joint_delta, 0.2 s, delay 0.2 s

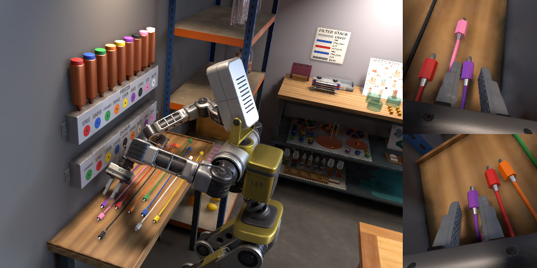R joints 92 27 -113 80 62 -107 -27, 520 -308 50, 6 -78 -63, -97 10 -21, 24. L joints 101 8 -128 76 83 -101 -14, 507 208 49, 8 78 -63, 96 10 25, 24. Torso joints 306. Base. Camera -236 1294 1038, 29 -84 -46, -92 -37 10

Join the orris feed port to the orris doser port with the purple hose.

R482521494490484519512500 L484514490492484516508500 B500500500
